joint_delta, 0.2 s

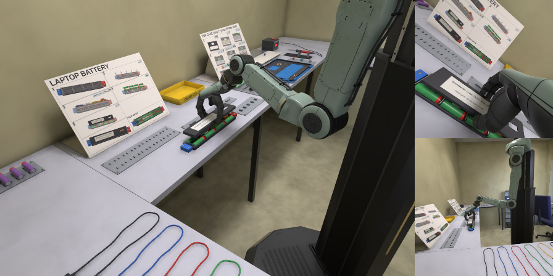R joints 64 0 107 11 -72 -18, 348 -412 818, 0 0 -100, 70 -71 0, 52, tips 20 20 149, 30 91 150, 8 91 150, -13 52 67. Torso joints 673. Base. Camera 509 555 1334, -13 -84 -54, -99 16 -2

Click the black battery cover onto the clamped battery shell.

R485477520496501513486t501521496i499489498m500490497r500500500 B500500500
